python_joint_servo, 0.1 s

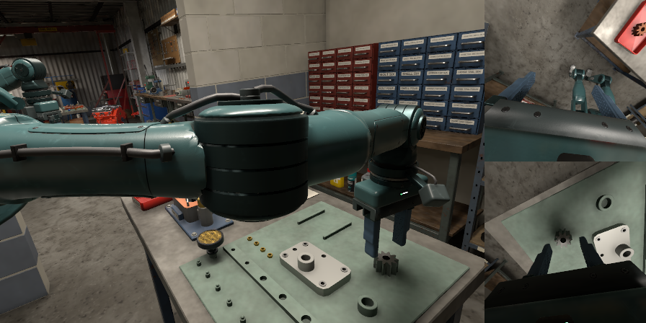R joints 85 68 -93 60 -87 82 -66, 475 -569 58, 0 1 -100, -85 53 0, 54. L joints 98 77 -77 125 104 -106 50, 336 319 214, 0 0 -100, 0 -100 0, 110. Torso joints 409. Base. Camera 11 -631 376, 75 57 -33, 58 -81 -10
right.servo_j([1.482, 1.189, -1.626, 1.049, -1.519, 1.434, -1.152])
right.gripper.move(0.054)
left.servo_j([1.711, 1.344, -1.347, 2.180, 1.811, -1.846, 0.874])
left.gripper.move(0.110)
torso.move(0.409)
base.move(0.000, 0.000, 0.000)

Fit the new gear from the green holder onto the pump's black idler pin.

right.servo_j([1.467, 1.178, -1.626, 1.029, -1.515, 1.421, -1.226])
left.servo_j([1.711, 1.343, -1.347, 2.180, 1.811, -1.846, 0.875])
